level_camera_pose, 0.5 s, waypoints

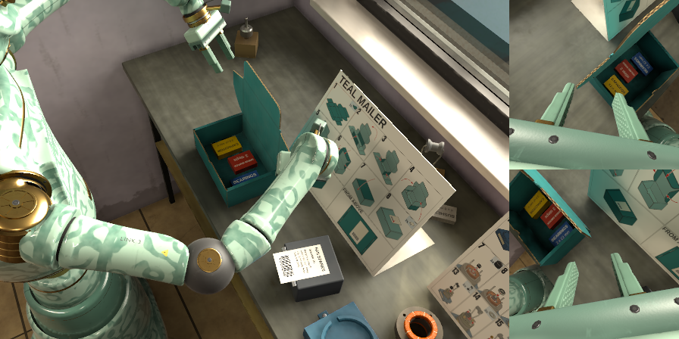R 96 921 685, -8 89 45, 99 12 -5, 46. L -81 880 1025, 45 85 -26, -45 -4 -89, 53. Base. Camera 1116, 0 80 60, 100 0 0
R524730421492589545599512495046 L480720506545585474455496411053 B500500500

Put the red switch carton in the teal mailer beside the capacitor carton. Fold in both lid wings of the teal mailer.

R528724426475584549593507535046 L482723515528584453417496445048
